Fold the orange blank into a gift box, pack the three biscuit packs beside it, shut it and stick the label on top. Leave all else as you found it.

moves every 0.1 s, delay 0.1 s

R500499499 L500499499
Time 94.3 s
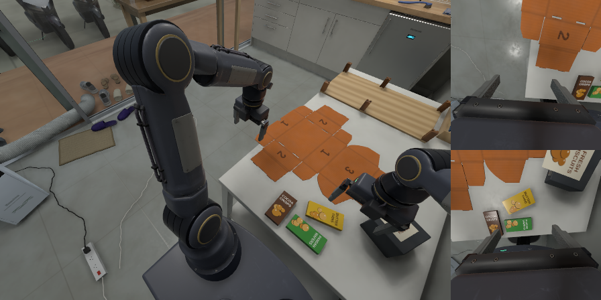C554 R584625287500600500569500428110e577534217 L522633369500600500569500428110e474537319 E546554

B499502498
B496505492
B491511484
B487517477
B483523469
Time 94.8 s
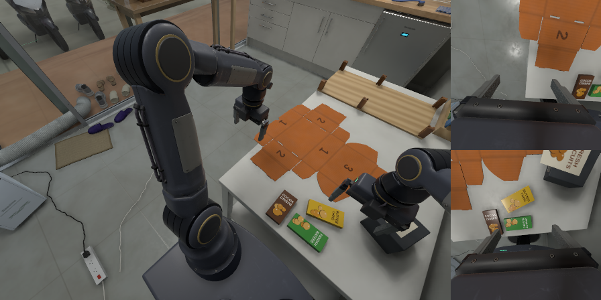C554 R584625287500600500569500428110e577534217 L522633369500600500569500428110e473537319 E546554

B480529461
B476534454
B473538449
B470542443
B468547437
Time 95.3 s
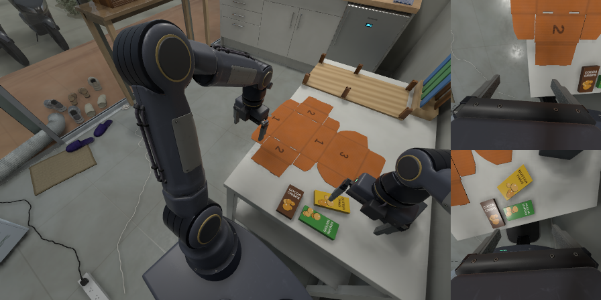C554 R584625288500600500569500428110e577534217 L522633369500600500569500428110e474537319 E546554

B466551431
R498500500 B464555427
B462556426
B460560421
B460561419
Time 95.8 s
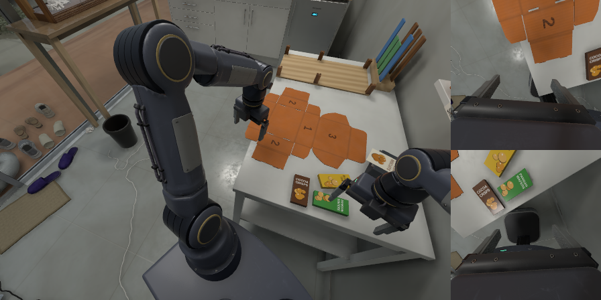C554 R584625288500600500569500428110e577534217 L522633369500600500569500428110e474537320 E546554

B460560420
R501500500 B459561419
B459562418
B461559421
B462557423
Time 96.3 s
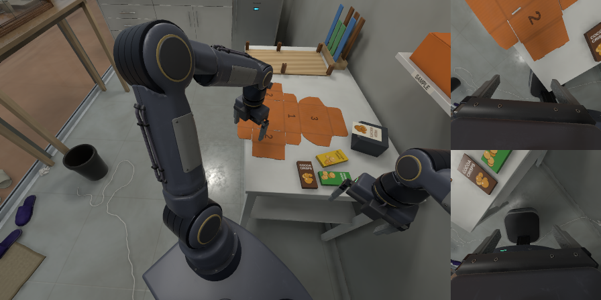C554 R584625288500600500569500428110e582534219 L523633369500600500569500428110e476537318 E546554

B462557424
B465553430
B466551432
B468546438
B470542443
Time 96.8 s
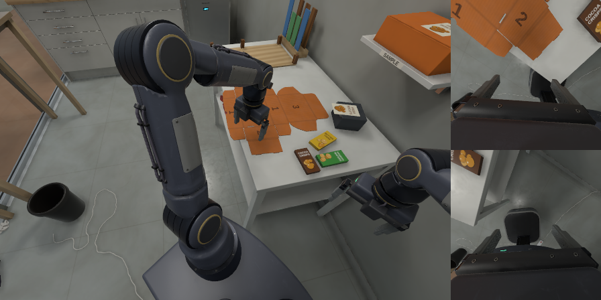C554 R584625288500600500569500428110e581534218 L523633369500600500569500428110e475537318 E546554

B474538449
B477532456
B481527463
B484522470
B488516478
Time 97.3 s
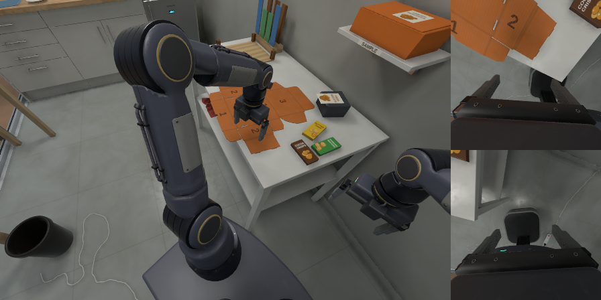C554 R584625288500600500569500428110e579534217 L523633369500600500569500428110e475538319 E546554

B493509487
B497504494
B499503498
B500508497
B500515495
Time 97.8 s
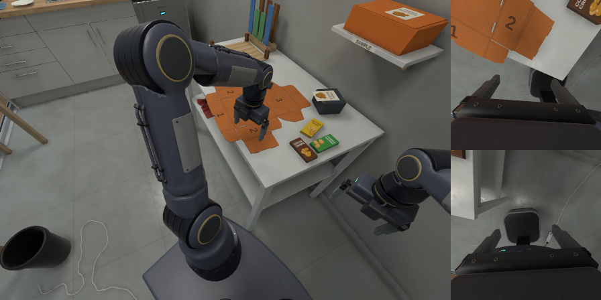C554 R584625288500600500569500428110e577534217 L522633369500600500569500428110e473537320 E546554

B499521494
L498500500 B499527492
B499532489
B499537487
B499543486
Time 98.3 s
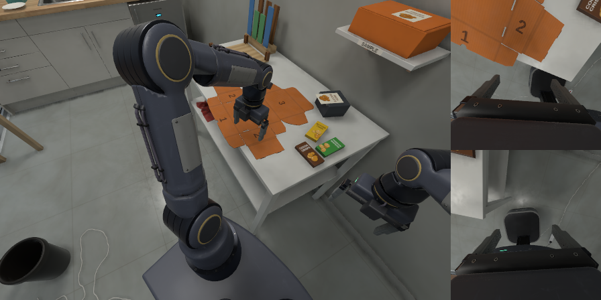C554 R584625288500600500569500428110e579534216 L522633369500600500569500428110e475537318 E546554

B499549484
B499553483
B499557481
B499560480
B499564478
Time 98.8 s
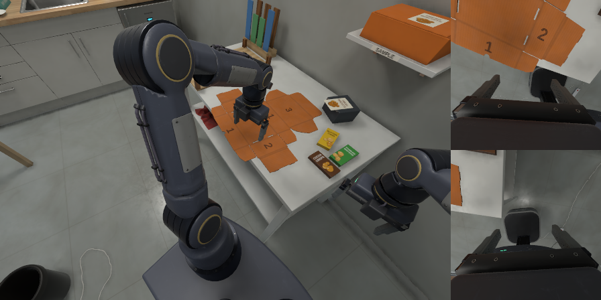C554 R584625288500600500569500428110e577534217 L522633369500600500569500428110e474537320 E546554

B499568478
B499569477
B499571476
B500573476
B500574476
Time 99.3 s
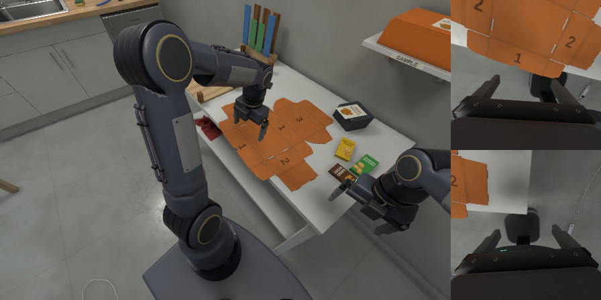C554 R584625288500600500569500428110e577534217 L522633369500600500569500428110e474537320 E546554

B499575475
B499574475
B499573476
B499572476
B499570477
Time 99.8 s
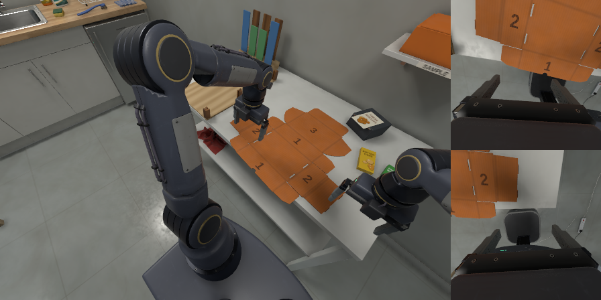C554 R584625288500600500569500428110e580534215 L523633369500600500569500428110e476537316 E546554

B499569477
B499566478
B499562480
B499559481
B499554482
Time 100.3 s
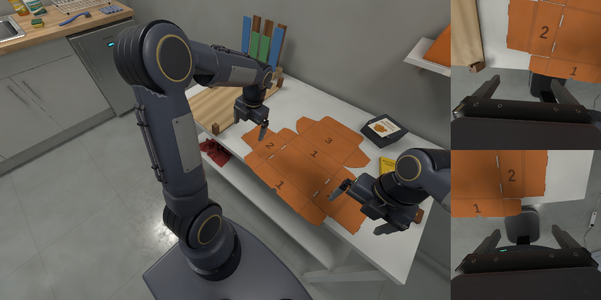C554 R584625287500600500569500428110e578534216 L523633369500600500569500428110e474537319 E546554

B499550483
B499545485
B499540487
B499534489
B499529490
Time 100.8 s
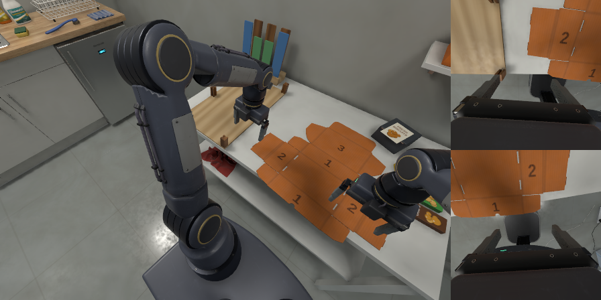C554 R584625287500600500569500428110e577534216 L523633369500600500569500428110e474537319 E546554

B499523492
B500517494
B500510497
hold
hold
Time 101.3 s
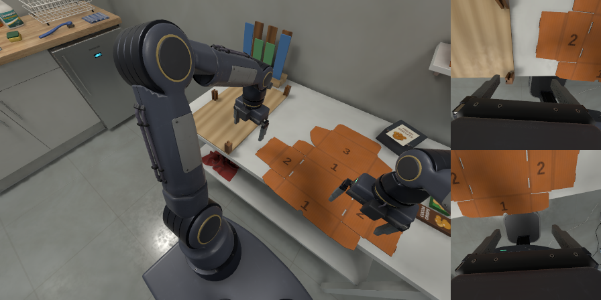C554 R584625287500600500569500428110e578534216 L523633369500600500569500428110e474537319 E546554

hold
hold
hold
E492498
E469494
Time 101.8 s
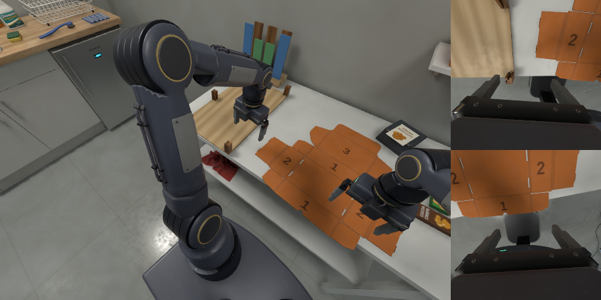C554 R584625288500600500570500428110e577534217 L522633369500600500570500428110e473537319 E545554

E436487
E403481
E381477
E375476
E386478
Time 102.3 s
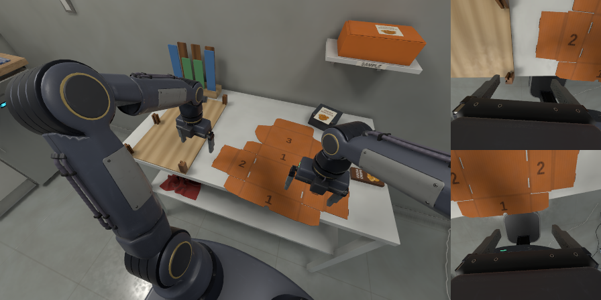C549 R548627319500600500595500469110e575536254 L456635362500600500595500469110e436539296 E518548

E413483
E448490
hold
hold
L501499499
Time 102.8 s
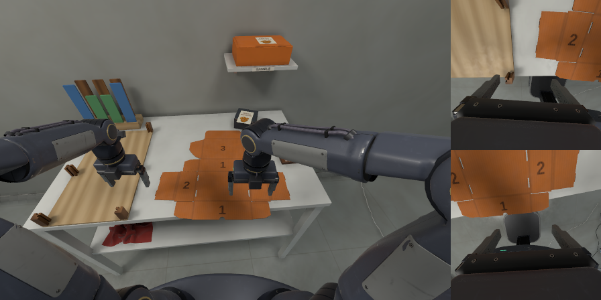C545 R520628329500600500600500498110e565537275 L419636343500600500600500498110e420540273 E500545

hold
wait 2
R509506521500500500481 L509504516500500500480
R518513542500500500461 L517508534500500500461
R523518554 L522511544
R522517551500500500460 L521510541500500500460
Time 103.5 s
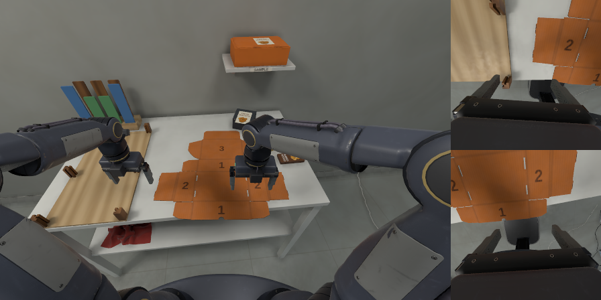C545 R523631339500600500600500499110e564538281 L422638350500600500600500499110e420542281 E500545

R521516551501499500460 L521509540501499500460
R521515550501499500460 L520509539501499500460
R522516551501500500460 L521510541501500500460
R521516551501500500460 L520510541501500500460
R520516550501500500466 L520510540501500500467
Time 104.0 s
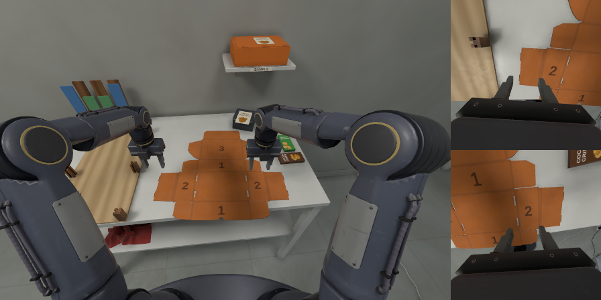C545 R534640366500600499600500500047e561548300 L433643372500600500600500500046e425552301 E500545

R521518550501500500467 L520513539500500500469
R519526545 L518521534
R514533535 L513529526
R508536519 L507532514
R503533506 L502531504
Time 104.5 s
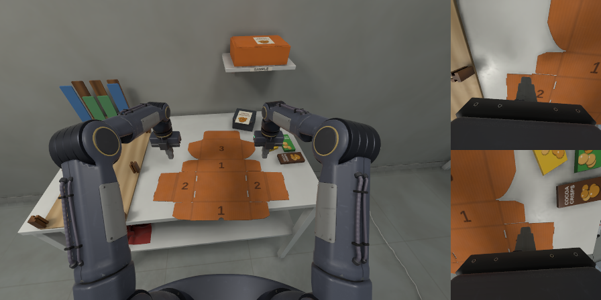C545 R545655391500600500600500500000e559569320 L443655391500600499600500500000e433569320 E500545

R500519499 L500519499
hold
hold
hold
L500499499
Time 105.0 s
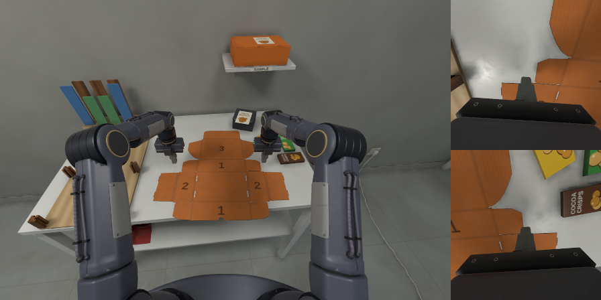C545 R545662392500600500600500500000e559571322 L443662392500600500600500500000e433571321 E500545

hold
L500498498
R500498498
hold
R500499499
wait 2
R505509498 L505509499
R509518498 L510518499
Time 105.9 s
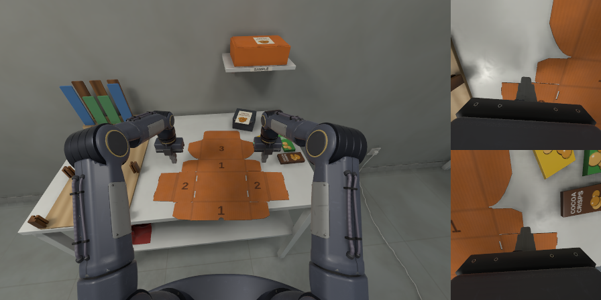C545 R545662392500600500600500500000e560571322 L443662392500600500600500500000e434571321 E500545

R506521499 L510521499
R499518500 L506518499
R497514499 L503514498
R498509499 L502510498
R497505498 L503505499
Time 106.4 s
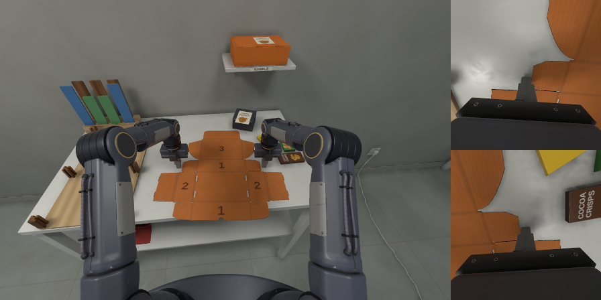C545 R547672392500600500600500500000e560575324 L447671392500600500600500500000e435574324 E500545

R494502499500499500500 L504501499501499500500
R490501503500497500500 L499501495501497500500
R485501507500495500500 L493500491500496500500
R481500509500494501500 L488500488499495500500
R480500509500494501500 L487500489499494500500
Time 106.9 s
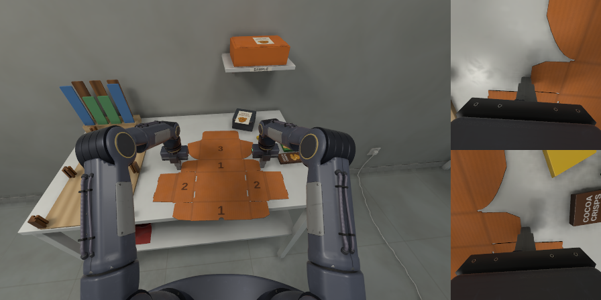C545 R543673394501600500600499504000e556578326 L445673390500600500600500504000e434573323 E500545

R486497505 L492497492
R492494501 L498494496
R496490499 L503489499
R496486498 L504486499
R494484498 L506484500501500499500
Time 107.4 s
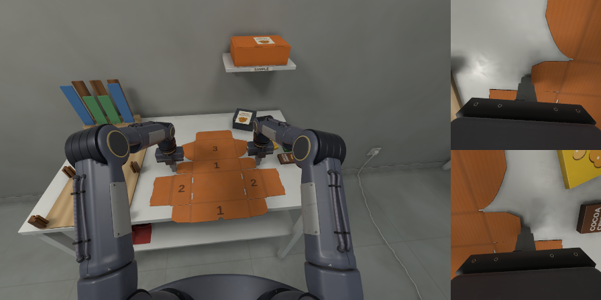C545 R540671396501600500600499508000e555579326 L442671387499600499600501509000e433570321 E500545

R493484498 L507484500
R491484499 L509483501
R490485498 L511484501
R488486498 L512485501
R489489498 L511489500
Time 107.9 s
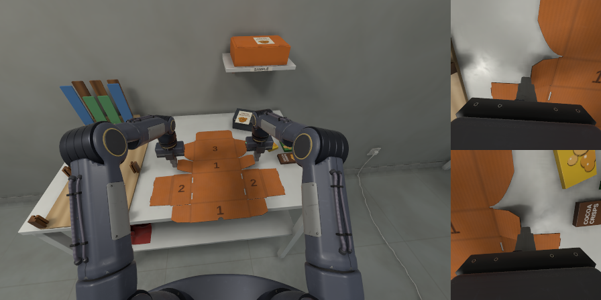C545 R537662396501600500600499508000e553575324 L445662388499600500600501509000e435566319 E500545

R497497499 L504497499
R506505500500499502500 L495505499
R512513500500500505500 L488513498500500496500
R513518500500500508500 L487518498501500492500
R507521500499500511500 L493521498502500489500
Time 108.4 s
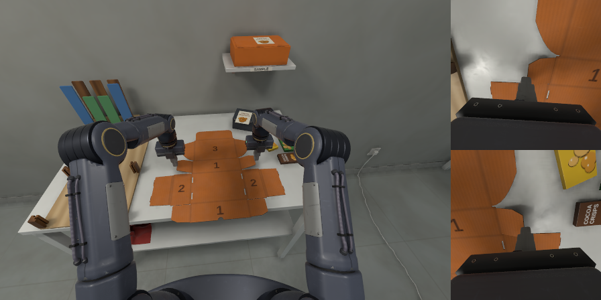C545 R539665396496600500600504509000e558577325 L443665387504600500600496509000e430568319 E500545

R499520499499500513500 L502520499502500487500
R493507498499500515500 L508507500501500485500
R488491498499500516500 L512491500501500484500
R484482497499500515500 L517482501502500485500
R479481497499500513500 L521481501502500488500
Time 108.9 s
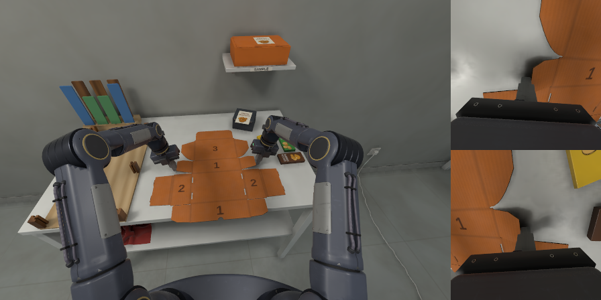C545 R537669396474597498596526508000e566581326 L444669387526597502596474509000e421573318 E500545

R474485496 L526485501
R475488496499500500500 L525488501
R476490496500500496500 L525490501500500503500
R478495497501500494500 L522495501499500506500
R479500497501500493500 L522500502499500507500
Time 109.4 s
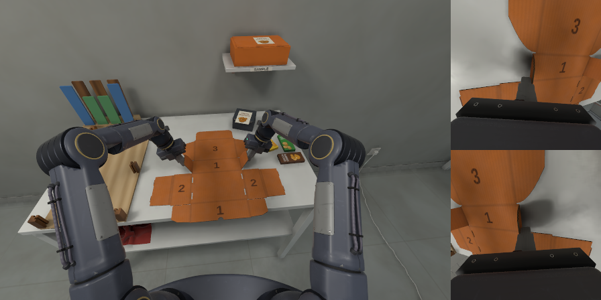C545 R524662395467594497594533508000e562578325 L457662389533594503594466508000e426570318 E500545

R479504497501500493500 L522503502499500507500
R480507497501500493500 L520507501500500507500
R482510497500500493500 L518510501500500507500
R486514497500500494500 L514514500499500506500
R489517498501500495500 L511516500500500505500
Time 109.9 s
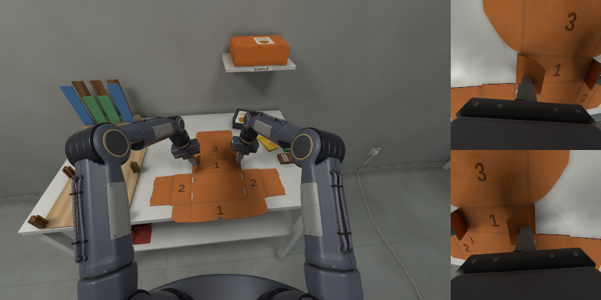C545 R514665394479598498597521508000e550579327 L468665390521598502597479509000e437571322 E500545

R494515498 L506515500500500503500
R496510498 L504511499
R500496499 L501497499
R502482499 L498482499
R510470500500500502500 L490469498501500498500
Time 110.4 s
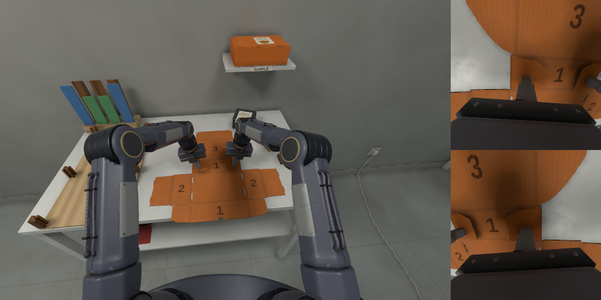C545 R511669393483599499598517508000e548579326 L470669390517598501598483509000e439571323 E500545

R521464500499500503500 L480464495501500497500
R535468494 L467468487
R544476485500499499500 L460477477499500501500
R544488472501499496500 L463488464499500504500e479478474
R539495462501500494500 L470495455499500506500
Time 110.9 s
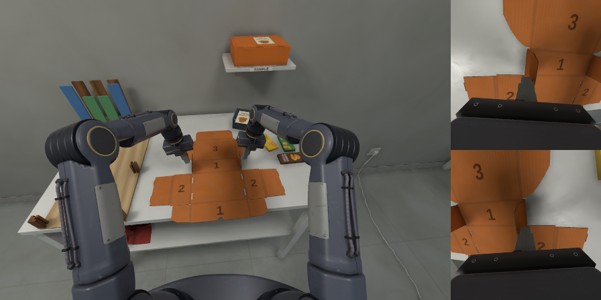C545 R527654389482598498598518509000e561566318 L455654383518598502598481509000e428560311 E500545

R528502453500500494500e518471472 L482502449500500506500
R521507449500500494500e514474472 L490508446499500506500
R518510447500500494500 L494510445499500506500
R517511448500500494500 L494510446499500506500
R517512446500500494500 L493511444499500506500
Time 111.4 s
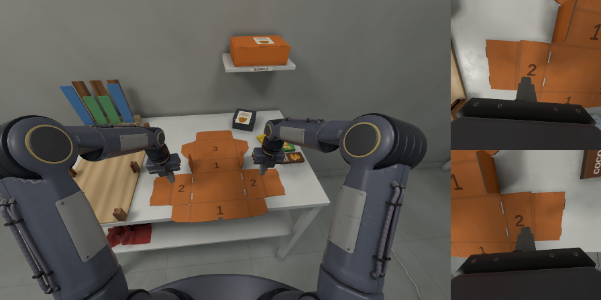C545 R539656367491600500599509509000e567554306 L447657359509600501599491509000e426550298 E500545

R515513450500500494500 L494513448499500506500
R511518465500500496500 L496518463499500504500
R506520483500500498500 L498520482499500502500
R503515493 L499515494
L500505498
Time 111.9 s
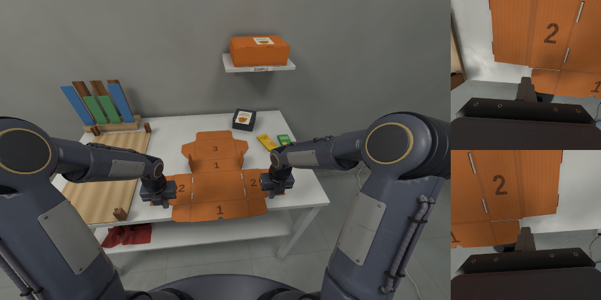C545 R546666346500600500600500509000e567549299 L444666337500600500600500509000e427545292 E500545

hold
hold
R497507499 L502508500
R494515499 L504515500
R495516499 L503515500
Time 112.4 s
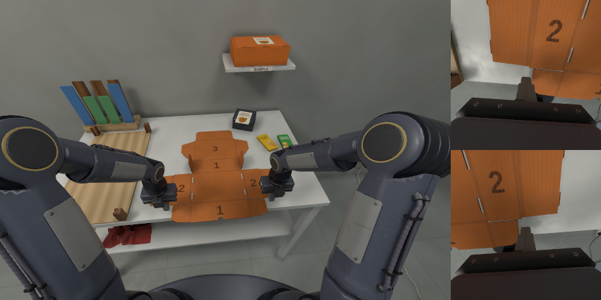C545 R545669346500600500600500509000e566550301 L445669337500600500600500509000e428547296 E500545

R497511499 L502511499
R497505499 L503506499
R496501499 L504501500
R497498499 L504498500
R498494499 L503494500
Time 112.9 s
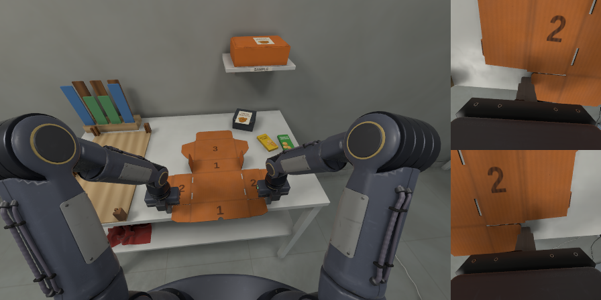C545 R544673346500600500600500509000e564551303 L446673337500600500600500509000e430548298 E500545

R497490499 L503489499
R496486498 L504486499
R494485499 L505485500
R493484499 L507484501
R491484499 L509485501
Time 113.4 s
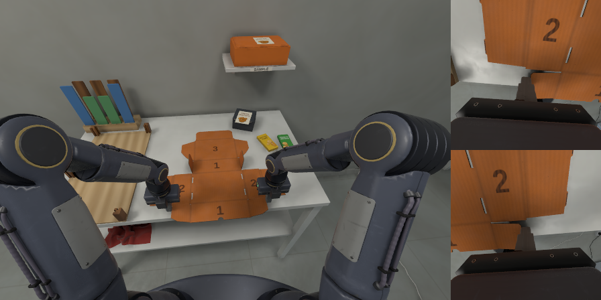C545 R543667346501600500600499509000e565548299 L447667337500600499600501509000e429545293 E500545

R490485498 L510485500
R489487498 L511487500
R490490498 L510489500
R497498499 L503497500
R506506500 L494506499
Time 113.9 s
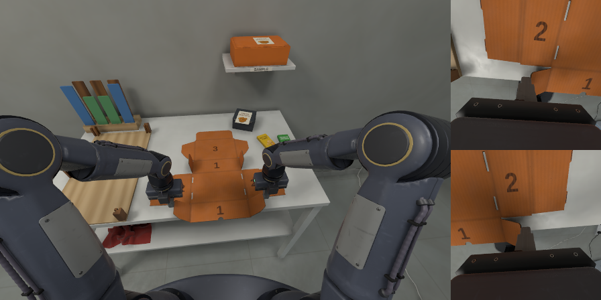C545 R539661345501600500600499509000e564546296 L451661338500600500600501509000e430543290 E500545

R512514501500500504500 L487514499501501496500
R514518500499500508500 L486518498501500492500
R508522499499500512500 L493522498501500488500
R499521499499500514500 L502521499502500486500
R492508498499500515500 L508508500502500485500
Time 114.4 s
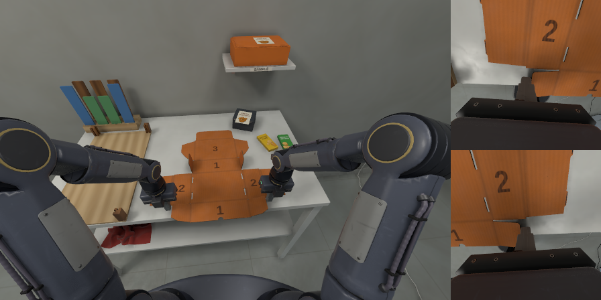C545 R544668346490600499599510509000e571550300 L446668337510599500599490509000e424547293 E500545

R487491498499500516500 L512491500502500485500
R484482497499500514500 L516481500502500486500
R480482497499500512500 L520481501501500488500
R475485496 L525485501
R475487497500500501500 L525487502500500499500
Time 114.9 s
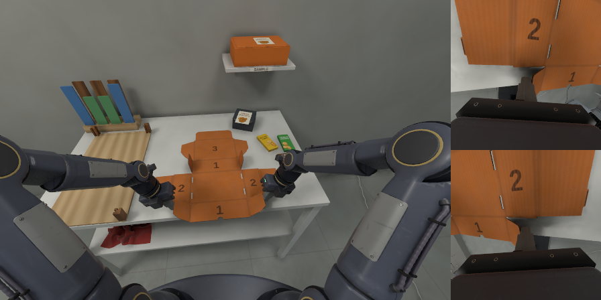C545 R536665345464593497593536508000e582553298 L454664338536593503593464508000e414549289 E500545

R476491497500500496500 L524491501500500503500
R478496497500500494500 L522496501500500506500
R478500497501500493500 L522500501499500507500
R479503497501500493500 L522503501499500507500
R481507497501500493500 L520507501500500507500
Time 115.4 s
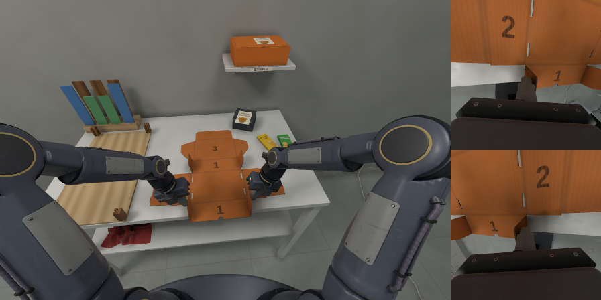C545 R525662344471596498595529508000e573550299 L465662339529596503595471508000e422547292 E500545

R482510497501500493500 L517511501500500507500
R485514498501500494500 L514514501499500506500
R489516498500500496500 L511516500499500505500
R494515499500500498500 L507515500
R497511499 L504510499
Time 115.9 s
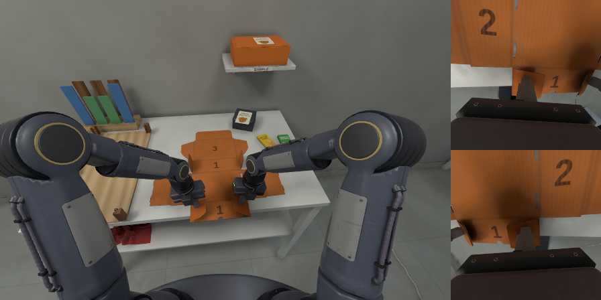C545 R516668343482598498598518508000e560551304 L474668340518598501598482509000e434548300 E500545

R499497499 L501497499
R502482499 L498482499
R510470500500500502500 L490470498501500498500
R520464501500500503500 L480464498501500497500
R533469507 L466469501
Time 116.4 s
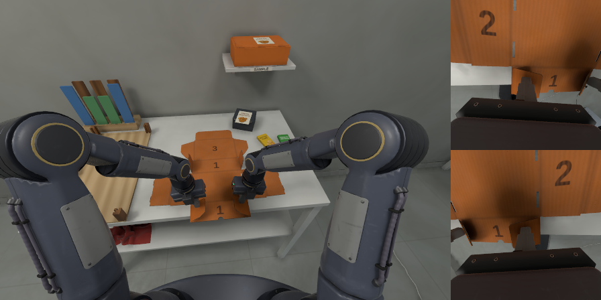C545 R517664343482598498598518508000e561549301 L473664339518598502598482509000e432546296 E500545

R542478514500500498500 L456478505499500501500
R547485521500500496500 L450485511499500504500
R546490524500500495500 L450490515499500506500
R546495528500500494500 L451494520500500506500
R544498532501500493500 L451498523500500507500
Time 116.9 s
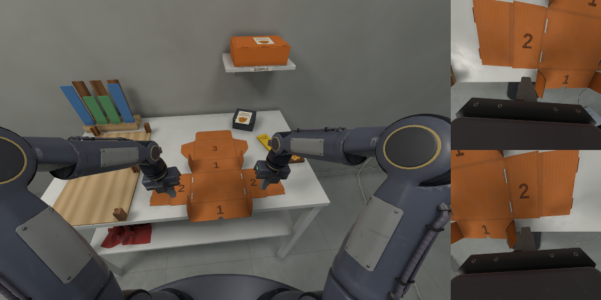C545 R541652353486599499599514508000e572548296 L447652345514599501599486509000e422544287 E500545

R542500533501500492500 L452500524499500508500
R541502532501500492500 L453502523499500508500
R538511529501500493500 L457512521500500507500e491515520
R530522523501500495500 L466523517500500505500e491518523
R517528513501500497500 L481528510500500503500
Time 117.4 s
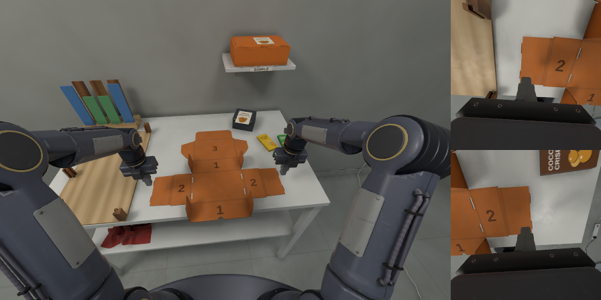C545 R563655370498600499600502509000e573556306 L423656358502600500600498509000e419551296 E500545

R506527504 L494526503
R501515499 L500515499
R500505498
hold
hold
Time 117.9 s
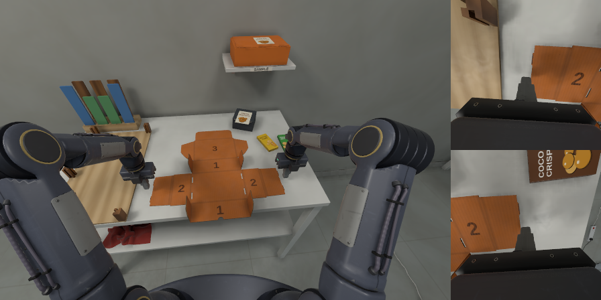C545 R566665372500600500600500509000e574559309 L420665359500600500600500509000e418554300 E500545

R499512500 L501512499
R499522501 L501523499
R499522501 L501522499
R499512500 L501512499
R497505498 L503505499
